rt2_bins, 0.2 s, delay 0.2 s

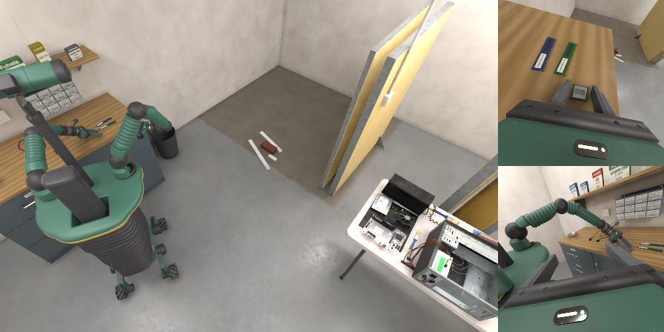R 322 -254 384, 28 95 -14, 96 -28 -2, 110. L 700 0 139, 34 -69 -64, -90 -43 0, 47. Base. Camera -1102 -509 1545, 58 -24 -77, -38 -93 1

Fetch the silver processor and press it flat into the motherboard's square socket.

0 128 128 128 128 128 128 0 128 128 128 128 128 128 254 128 128 128
